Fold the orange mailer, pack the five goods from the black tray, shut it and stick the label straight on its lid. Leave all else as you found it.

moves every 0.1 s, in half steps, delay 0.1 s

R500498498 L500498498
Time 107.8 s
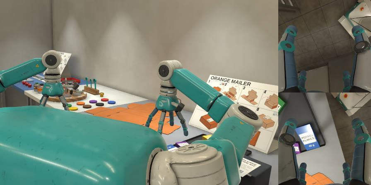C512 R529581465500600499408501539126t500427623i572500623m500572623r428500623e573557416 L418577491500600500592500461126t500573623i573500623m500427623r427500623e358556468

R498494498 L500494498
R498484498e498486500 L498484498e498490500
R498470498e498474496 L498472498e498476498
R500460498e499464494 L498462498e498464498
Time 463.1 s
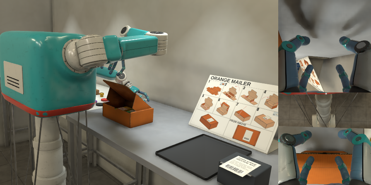C512 R466543565461585464495537593071t500458623i543500623m500542623r457500623e519506520 L508600626567571478475550583079t500547623i546500623m500454623r454500623e405542623

R460540470505502492500 L496498482502502500500
R464548475e504516496 L494496477502504500500e497492506
R477546488 L496494480500504500500e498492504
R488540501498500502500 L496496480500504500500e496496504
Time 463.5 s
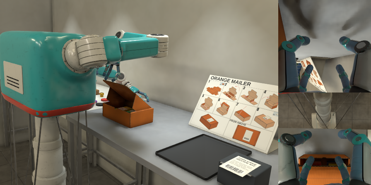C512 R459552561464587466497535593071t500458623i543500623m500542623r457500623e520508519 L507600622566571477476549584079t500547623i546500623m500454623r454500623e404541624

R493536507495500506500 L494498479500504500500e496498504
R492534505
R488536499
R490540501506500495500m500503500
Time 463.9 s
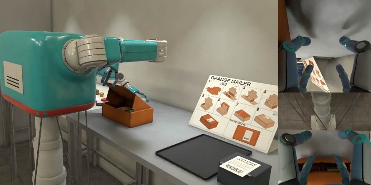C512 R457559561462585464496538593068t500458623i543500623m500539623r459500623e519514521 L507600620566571476478549584079t500547623i544500623m500454623r454500623e403540624

R494544503511500489500m500505500r497500500 Li504500500
R495544508518500481500m500507500r495500500 Li506500499
R499544510524500476500m500508500r494500500 Li508500499
R505544514524500476500m500510500r493500500 Li510500499
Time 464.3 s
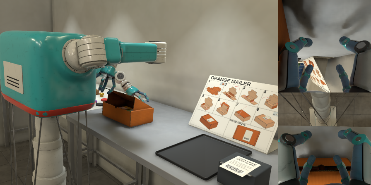C512 R455568561471592472499529596066t500458623i543500623m500537623r462500623e518516521 L507600621566571476479549585080t500547623i540500624m500454623r454500623e403541624

R511546517520500480500m500511500r492500500 Li512500499
R514546519518500481500m500512500r491500500 Li513500498
R515542517518498481500m500512500 Li511500498
R515538517520500480500m500510500r495500500 Li508500498
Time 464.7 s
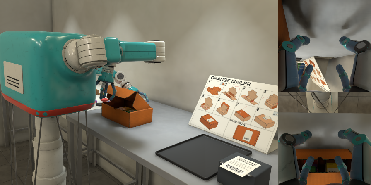C512 R457579564486598486503514599071t500458623i543500623m500542623r456500623e517515522 L507600620566571475479549584080t500547623i547500623m500454623r454500623e403541624

R517534517522500476500
R519532518524500474500r501500500e489490509 Li504500499
R520530520524500474500m500504500r503500500e487488513
R522526522524500474500m500503500r504500500 Li502500500
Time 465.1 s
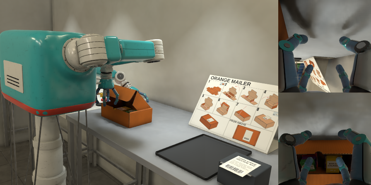C512 R461586568503600503503497600075t500458623i543500623m500547623r453500623e515515524 L507600620566571475479549584080t500547623i551500622m500454623r454500623e403540624

R526524524522500476500m500502500 Li501500500
R528518526522500476500m500501500r502500500 Li499500500
R522516520520500480500m500498500
R496494498507500493500m500495500 Li498500500
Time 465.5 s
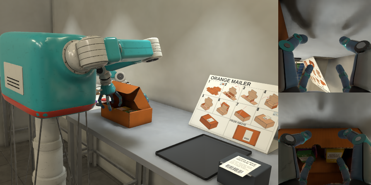C512 R467592573522596519501480598077t500458623i543500623m500548623r457500623e513514526 L507600619566571475478549584079t500547623i551500623m500454623r454500623e403541625

R470470473493502507500m500495500 Li498500500
R459456460487500515500m500496500 Li498500500
R461448461485500517500 Li498500500
R463444465485500517500 Li498500500
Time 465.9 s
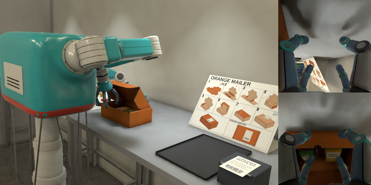C512 R462586568517597515502484599072t500458623i543500623m500544623r457500623e512512526 L507600619566571475478550584079t500547623i548500623m500454623r454500623e403541625

R467440469485500517500
R472432474485500517500
R480424480487500515500e505462490
R489416491489500509500e505458490
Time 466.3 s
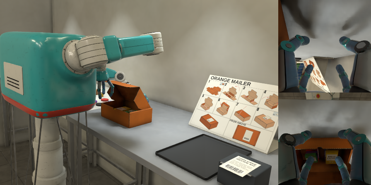C512 R455573562505600504504496600072t500458623i543500623m500543623r457500623e514507525 L507600619566571475478550584079t500547623i547500623m500454623r454500623e403541625

R502412504494500505500e505460488
R520432522e505472488
R541458540498500502500e507484489
R557484557
